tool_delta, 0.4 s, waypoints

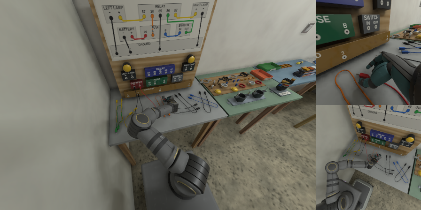R 68 641 642, -54 64 54, 71 0 71, 21, tips 13 16 104, 13 63 105, 5 37 62. Base. Head -15 48. Camera 668, 0 74 67, 100 0 0

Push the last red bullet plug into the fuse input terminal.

R490502515499500500493t500504500i500494500m500500499 B500500500 E500500
